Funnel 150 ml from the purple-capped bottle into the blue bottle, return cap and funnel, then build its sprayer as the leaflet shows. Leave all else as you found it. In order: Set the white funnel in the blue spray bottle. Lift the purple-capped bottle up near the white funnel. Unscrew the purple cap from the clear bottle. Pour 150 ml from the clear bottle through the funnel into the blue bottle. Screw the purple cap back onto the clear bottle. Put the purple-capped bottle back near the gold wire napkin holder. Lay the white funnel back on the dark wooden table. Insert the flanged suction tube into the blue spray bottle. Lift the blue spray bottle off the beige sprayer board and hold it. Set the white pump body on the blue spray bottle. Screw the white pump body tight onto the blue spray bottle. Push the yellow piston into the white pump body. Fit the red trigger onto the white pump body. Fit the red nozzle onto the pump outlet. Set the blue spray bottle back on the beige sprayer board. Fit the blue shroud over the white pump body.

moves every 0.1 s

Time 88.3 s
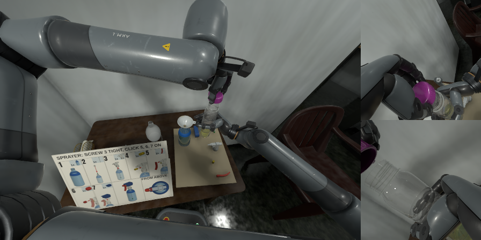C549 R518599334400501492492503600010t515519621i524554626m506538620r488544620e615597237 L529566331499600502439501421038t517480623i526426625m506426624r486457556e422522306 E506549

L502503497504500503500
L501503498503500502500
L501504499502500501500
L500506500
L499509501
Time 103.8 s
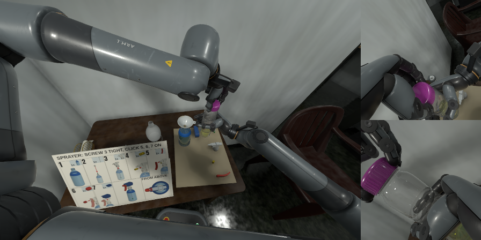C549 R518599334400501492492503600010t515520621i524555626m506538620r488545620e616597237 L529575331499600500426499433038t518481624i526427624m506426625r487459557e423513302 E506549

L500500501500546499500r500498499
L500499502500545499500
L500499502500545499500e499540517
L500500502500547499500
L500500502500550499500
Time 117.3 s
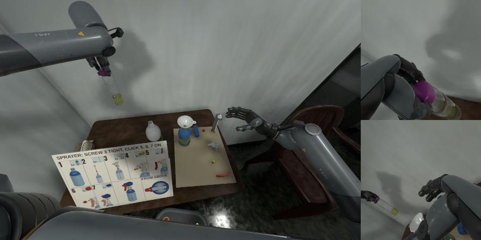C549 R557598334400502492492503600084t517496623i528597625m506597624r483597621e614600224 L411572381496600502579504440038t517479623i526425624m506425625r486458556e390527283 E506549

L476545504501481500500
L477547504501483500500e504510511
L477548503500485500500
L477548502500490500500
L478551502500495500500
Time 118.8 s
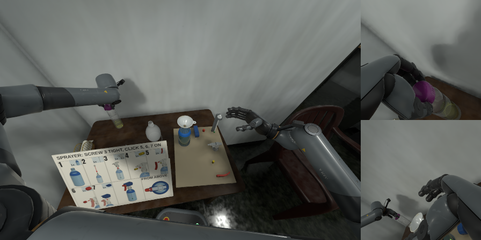C549 R557598334400502492492503600084t517496623i528597625m506597624r483597621e613600225 L391626383496600502593505463038t517479623i526425624m506425624r486458556e392544291 E506549

L500501500t501484497i500508499m500509498
Lt499500500i500501500m500501500
Lt500501500i500499500m500499500
Lt500501500i500498500m500498500
Lt501501500i500497500m500498500
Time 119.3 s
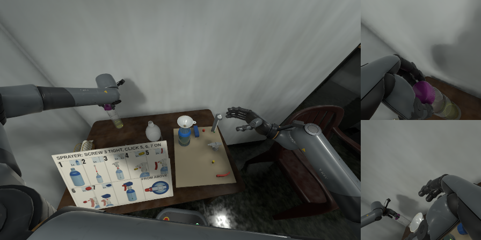C549 R557598334400501492492503600084t517496623i528597625m506597624r483597621e613600224 L391626383496600502593505463042t517482624i526423625m506423625r486458556e392544291 E506549

Lt500502500i500497500m500497500
Lt500510500i501491500m500491500r500501504
Lt500512500i501489500m500488500r500502506
Lt500510500i501493500m500491500r500502508
Li500498500m500496500
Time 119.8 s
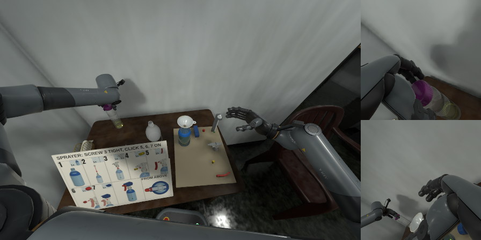C549 R557598334400501492492503600084t517496623i528597625m506597624r483597621e613600224 L391626383496600501593505463065t517493624i527412625m506411625r487460563e392544291 E506549

Lt500501500m500501500r500500504
hold
L500493499r500500502
L501481499
L501472499
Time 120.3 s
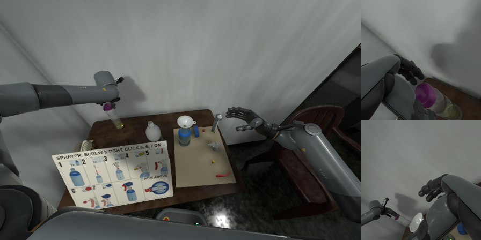C549 R557598334400502492492503600084t517496623i528597625m506597624r483597621e614600224 L392621383496600502593505463064t517494624i527413625m506413625r487460567e391543290 E506549

L501470499
L501476499
L500489500
hold
hold
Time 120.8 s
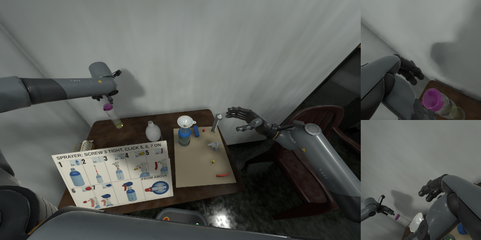C549 R557598334400501492492503600084t517496623i528597625m506597624r483597621e613600224 L392613383496600501593505463064t517494624i527413625m506413625r487460567e390540288 E506549

L500500500
L503499499499501501500t500495500i499506500m500506500
L509499498495502502500t500490500i499511500m500511500
L515499497492505503500t500489500i499512500m500512500
R500500500500500501500 L520499497490510503500t500490500i500505500m500505500
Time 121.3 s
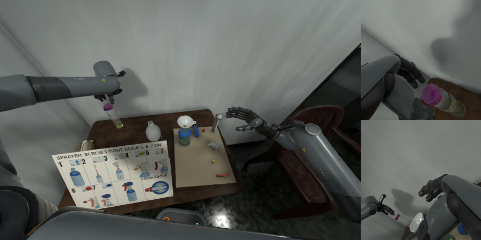C549 R557598334400501492492503600084t517496623i528597625m506597624r483597621e614600224 L396613382492600494590504457044t517484624i526423625m506423625r487460567e392540290 E506549

L521498496490514503500t500497500i500505500m500505500
R500500500 L520498495491516502500t500498500
L518498495492517500500i500502500m500502500e501493499
L517497496493517499500t500490498i500505499m500505498r500500498
L517497496493517498500t500499500i500501500m500501500r500500501
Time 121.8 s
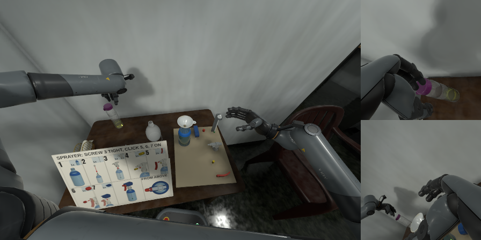C549 R557598334400501492492503600084t517496623i528597625m506597624r483597621e613600224 L406611379487597481573497432033t517478623i526428624m506428624r487460566e393537291 E506549

L517497496493517498500t500499500r500500501
L517497496493517497500m500498501r500500501
L518497496492516496500i500499500
L518497496492516496500
L519497497493517495500
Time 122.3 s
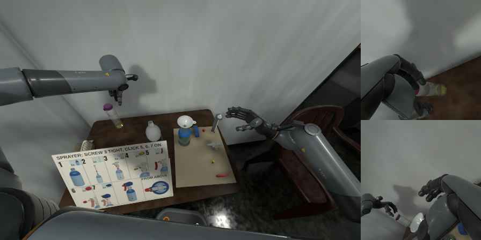C549 R557598334400501492492503600084t517496623i528597625m506597624r483597621e613600224 L416610377486595472548482414035t517479624i526427625m506427625r487460567e392536290 E506549

L519496496493516494500
L519496496493516494500
L520496496493516494500
L520496496493516493500
L520495496493515492500
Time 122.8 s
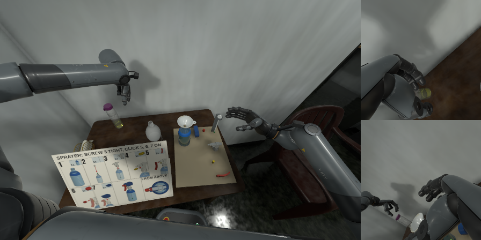C549 R557598334400501492492503600084t517496623i528597625m506597624r483597621e613600224 L426608374487592464517466407035t517479624i526427625m506427625r487460567e393535290 E506549

L520496495493515491500e504495503
L521496495493515491500e505496504
L521495495493515491500
L521495496494514490500
L521496496495514489500
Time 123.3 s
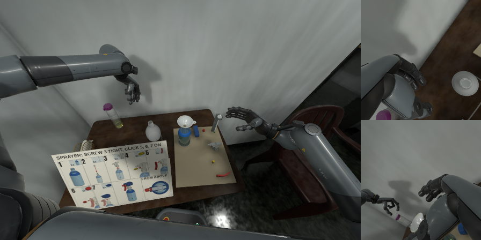C549 R557598334400501492492503600084t517496623i528597625m506597624r483597621e613600224 L438605372492589456485455412035t517479624i526427625m506427625r487460567e395534292 E506549

L521496495495514488500
L521496495495513488500
L522496495496513488500
L522496495497513487500
L521497494497513486500
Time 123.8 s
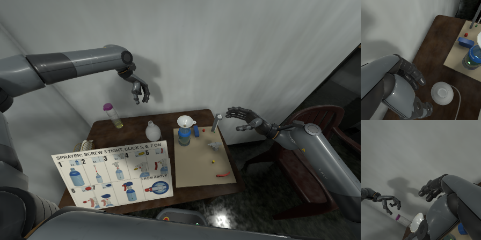C549 R557598334400501492492503600084t517496623i528597625m506597624r483597621e613600224 L450603369500587450453456423035t517479624i526427625m506427625r487460567e397537295 E506549

L521497494498512486500
L520497495499511486500
L520497495500511485500
L520498494501512485500
L519498494502511485500e501506502
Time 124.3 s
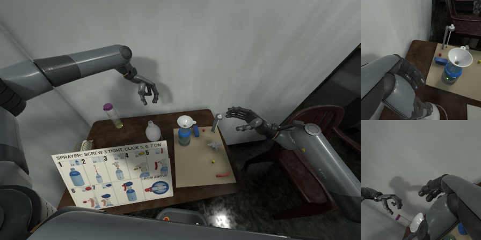C549 R557598334400501492492503600084t517496623i528597625m506597624r483597621e613600224 L462602366512585449427473437035t517479624i526427625m506427625r487460567e398542297 E506549

L518499494503511485500
L518500494504511486500
L517501494505510486500
L516500494506510486500
L515501494506510486500
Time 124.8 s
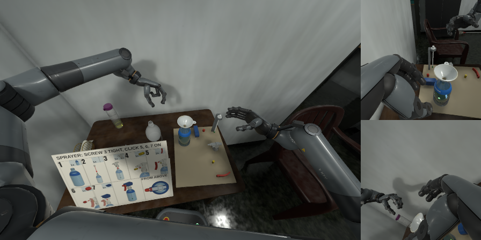C549 R557598334400501492492503600084t517496623i528597625m506597624r483597621e613600224 L472602363525585453412500452035t517479624i526427625m506427625r487460567e398547298 E506549

L515502494507510486500
L515503494508510486500
L514503494509510487500
L512503494509510488500
L512504494510510488500
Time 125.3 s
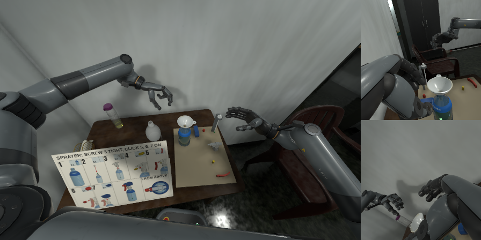C549 R557598334400501492492503600084t517496623i528597625m506597624r483597621e613600224 L480603360537584461408528472035t517479624i526427625m506427625r487460567e398555298 E506549

L511505494511510489500e502520500
L510506494511510489500e503521500
L510506494511511490500e504522499
L509507494512510491500e505523500
L508508494513510491500e504521498
